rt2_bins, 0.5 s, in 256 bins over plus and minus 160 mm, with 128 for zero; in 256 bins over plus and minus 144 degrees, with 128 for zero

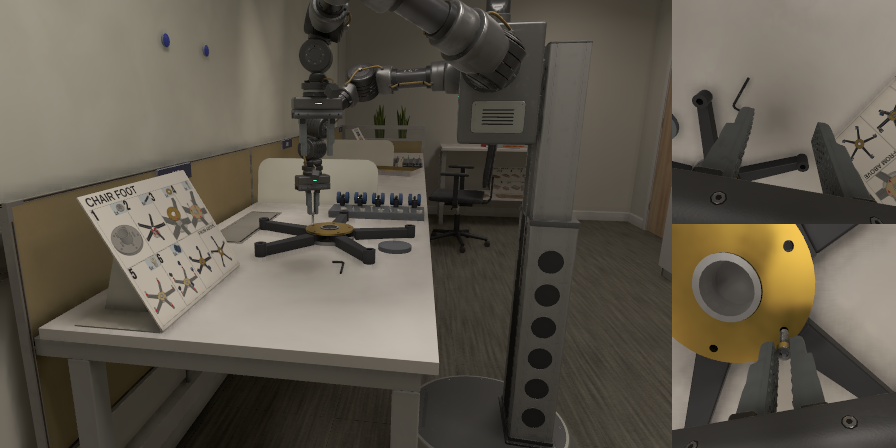R 589 -153 92, 0 0 -100, 81 59 0, 12. L 450 280 332, 0 0 -100, 89 46 0, 50. Base. Camera 142 1365 429, 23 -94 -24, -97 -24 0

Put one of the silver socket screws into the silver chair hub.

0 128 128 103 128 128 128 255 128 128 128 128 128 128 139 128 128 128
